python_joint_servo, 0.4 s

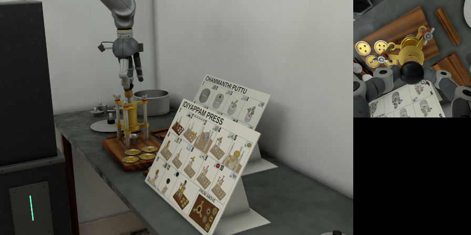R joints 45 22 -36 120 5 51 -74, 163 -443 1043, 0 -1 -100, 85 -53 1, 32, tips 0 -30 174, 30 94 177, 0 26 177, -30 103 173. Torso joints 843. Base. Camera -1524 175 1437, 86 -42 -29, -44 -90 -3
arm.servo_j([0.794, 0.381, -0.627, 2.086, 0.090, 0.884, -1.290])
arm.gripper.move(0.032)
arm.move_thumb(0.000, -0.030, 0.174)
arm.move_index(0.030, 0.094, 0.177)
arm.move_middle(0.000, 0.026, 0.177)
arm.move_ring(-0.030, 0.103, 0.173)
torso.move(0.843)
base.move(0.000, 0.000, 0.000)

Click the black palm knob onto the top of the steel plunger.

arm.servo_j([0.785, 0.364, -0.635, 2.077, 0.062, 0.914, -1.282])
arm.gripper.move(0.017)
arm.move_thumb(0.000, 0.003, 0.161)
arm.move_middle(0.000, -0.023, 0.149)
arm.move_ring(-0.030, 0.108, 0.169)
